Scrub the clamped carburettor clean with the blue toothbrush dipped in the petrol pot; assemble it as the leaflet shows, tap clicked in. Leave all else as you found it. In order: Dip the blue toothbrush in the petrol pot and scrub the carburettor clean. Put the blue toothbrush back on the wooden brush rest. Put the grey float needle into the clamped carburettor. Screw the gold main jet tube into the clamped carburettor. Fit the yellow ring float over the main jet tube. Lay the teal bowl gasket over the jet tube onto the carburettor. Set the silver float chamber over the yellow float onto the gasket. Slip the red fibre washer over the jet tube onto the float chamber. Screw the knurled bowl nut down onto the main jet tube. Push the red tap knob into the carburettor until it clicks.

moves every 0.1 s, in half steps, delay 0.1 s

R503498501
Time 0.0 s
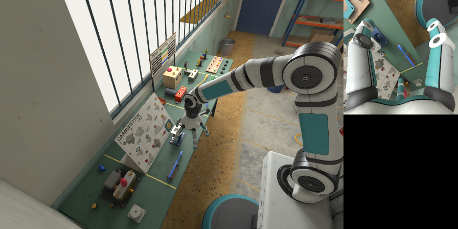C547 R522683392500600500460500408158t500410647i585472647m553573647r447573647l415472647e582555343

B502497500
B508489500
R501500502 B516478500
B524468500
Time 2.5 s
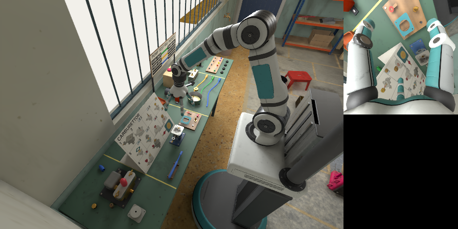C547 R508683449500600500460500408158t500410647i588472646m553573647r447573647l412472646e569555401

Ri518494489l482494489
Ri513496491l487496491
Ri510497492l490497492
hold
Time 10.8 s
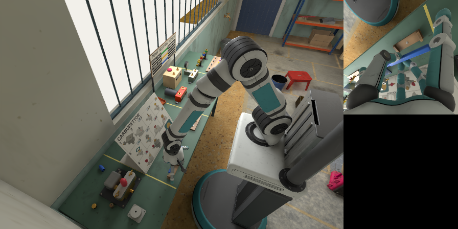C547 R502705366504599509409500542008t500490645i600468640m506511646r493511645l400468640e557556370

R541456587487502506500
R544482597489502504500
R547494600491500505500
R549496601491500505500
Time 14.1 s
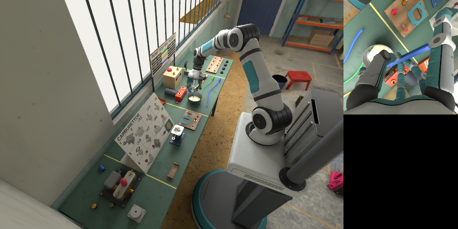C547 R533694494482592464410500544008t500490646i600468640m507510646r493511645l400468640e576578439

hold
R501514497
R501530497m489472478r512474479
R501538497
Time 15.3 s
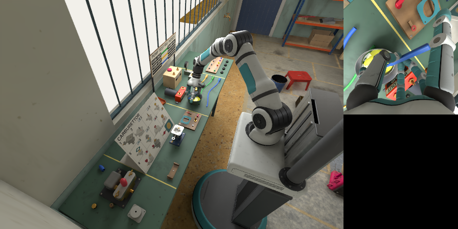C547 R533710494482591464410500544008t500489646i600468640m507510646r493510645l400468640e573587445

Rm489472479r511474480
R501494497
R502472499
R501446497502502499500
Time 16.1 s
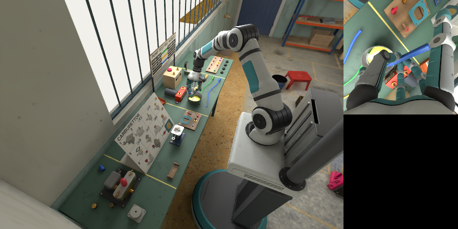C547 R532692492483593467412500547007t500489646i600468640m507510646r493510645l400468640e575573434

R458474404510510494500
R455494399510510494500
R457502398509508495500
R457504398509508495500
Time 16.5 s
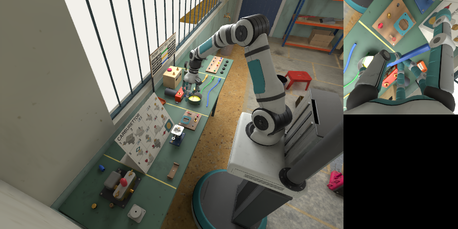C547 R522687471485596476415500553007t500489646i600468640m507510646r493510645l400468640e573561418

R456504396509508495500m490472479r510474480
R456504396509508495500
R455506399509508495500
R455506399508508493500
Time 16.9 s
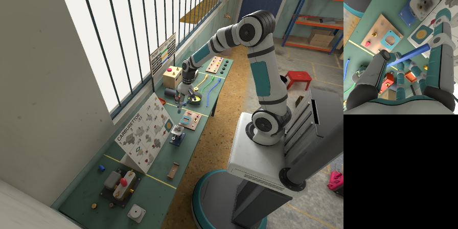C547 R513689449488598484419500558007t500489646i600468640m507510646r493510645l400468640e570556405

R457504398508508493500
R457504398508508493500
R458506399508508493500
R456504400509508495500
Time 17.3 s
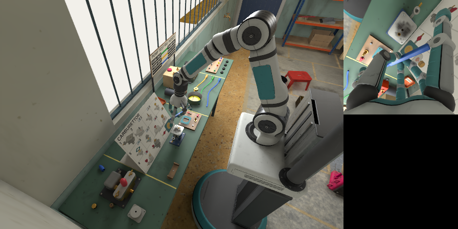C547 R503690427493599491423500563007t500489646i600468640m507510646r493510645l400468640e566554394

R457504398508508493500
R458506399508508493500
R457510402506508494500
R461514412506508494500
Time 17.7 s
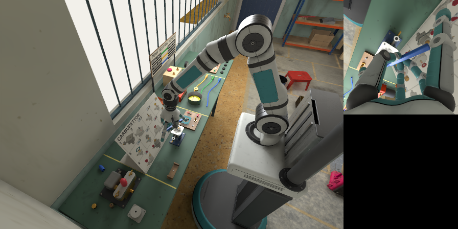C547 R493692404499600499426500568007t500489646i600468640m507510646r493510645l400468640e560556385

R473522437504506495500
R487526466502504496500m491472479r510475481
R497524488502504499500
R502522499
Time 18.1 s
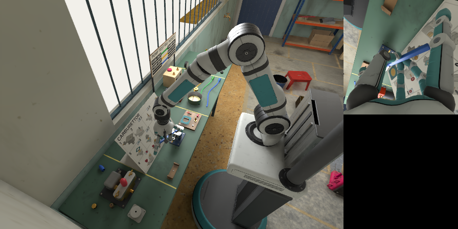C547 R487697392503600502429500571007t500489646i600468640m507510646r493510645l400468640e553559381

R503518501
R503518501
R501518502
R502518503
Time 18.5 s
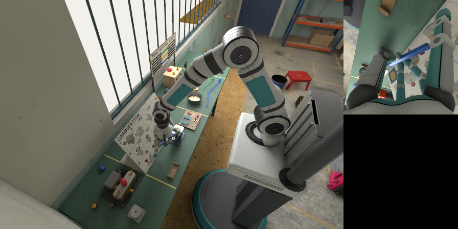C547 R487702392502600502430500571007t500489646i600468640m507510646r493510645l400468640e550561382

R504510502
R503502501
hold
hold
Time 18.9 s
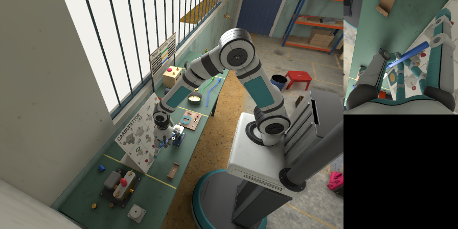C547 R487704392502600503430500571007t500489646i600468640m507510646r493510645l400468640e549562382

hold
hold
R504498502
R505500504m492472479r509475482
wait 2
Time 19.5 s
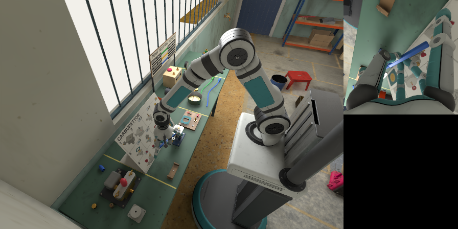C547 R487704393502600503430500571007t500489646i600468640m507509646r493510645l400468640e549562382

hold
R520498518
R538498536
R545498543
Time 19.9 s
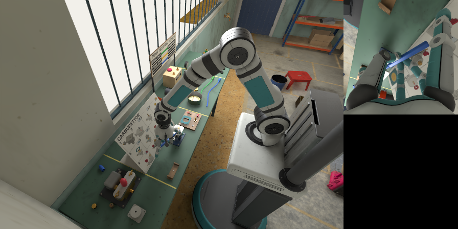C547 R491704396502600503430500571007t500489646i600468640m507509646r493510645l400468640e551561384

R538498536
R507498508
R475500478r508475483
R458500462
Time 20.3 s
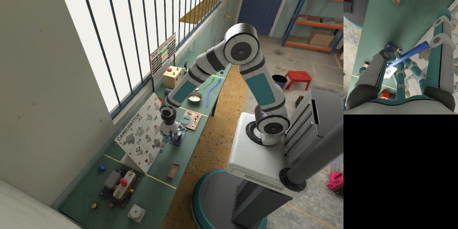C547 R493704398502600502430500571007t500489646i600468640m507509646r493510645l400468640e552561384

R463498469
R493498497
R525498529
R539498544
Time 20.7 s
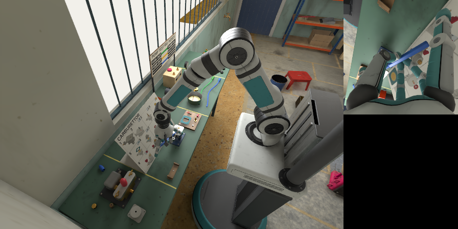C547 R490704397502600503430500571007t500489646i600468640m507509646r493510645l400468640e551561384

R535500539
R506500510
R475498478
R459498464
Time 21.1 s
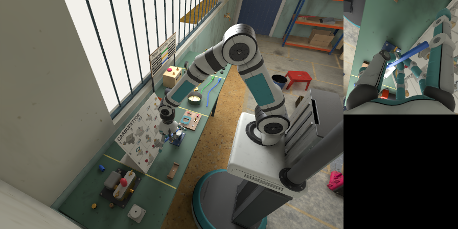C547 R491704400502600502430500571007t500489646i600468640m507509646r493510645l400468640e551561385

R464500468
R493500497
R525498529t500532474r507476483
R541498545
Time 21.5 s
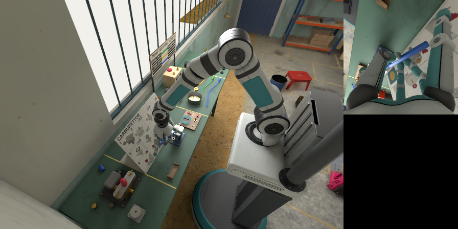C547 R489704398503600503430500571007t500489646i600468640m507509646r493510645l400468640e550562385

R535498539
R505500509
R473498479
R458498465
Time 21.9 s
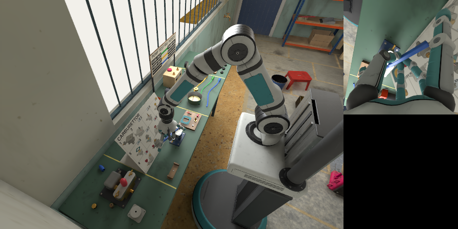C547 R490704401502600502430500571007t500489646i600468640m507509646r493510645l400468640e550562386

R464500468
R495498499
R525498529
R540498543
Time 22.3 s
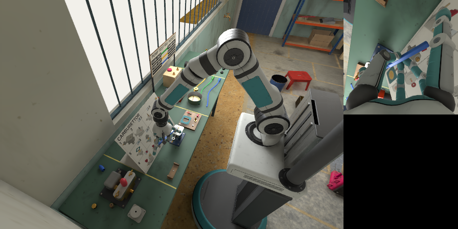C547 R487704400503600503430500571007t500489646i600468640m507509646r493510645l400468640e549562385

R535500539
R506498510
R475500478
R459500464r506476484
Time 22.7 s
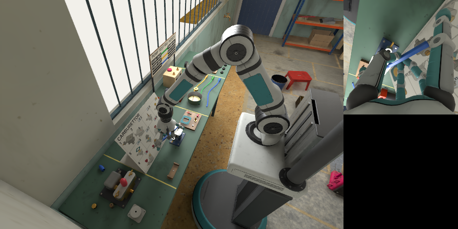C547 R489704402502600502430500571007t500489646i600468640m507509646r493510645l400468640e550562386

R463498469
R493498497
R525498529
R539498544
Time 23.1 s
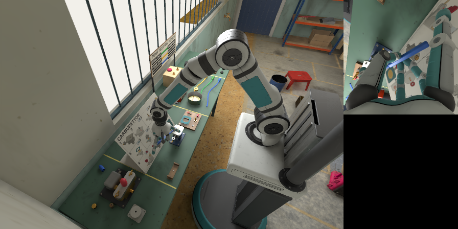C547 R486704401503600503430500571007t500489646i600468640m507509646r493510645l400468640e548563386

R535498539
R506500510
R475500478
R459498464
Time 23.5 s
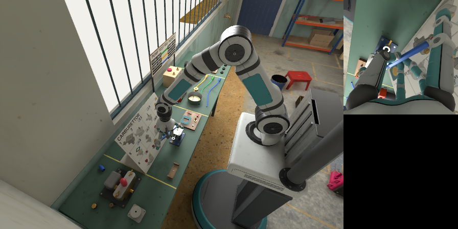C547 R487704404502600502430500571007t500489646i600468640m507509646r493510645l400468640e549563387

R463498469
R493498497
R525498529
R541498545
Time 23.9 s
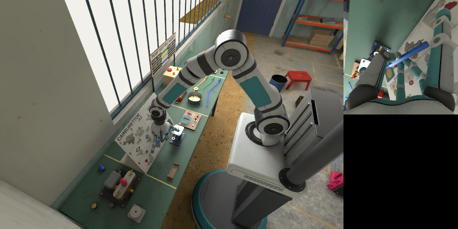C547 R485704402503600503430500571007t500489646i600468640m507509646r493510645l400468640e548564386

R535498539
R507500508
R476500475
R462500460m493471479r505476485
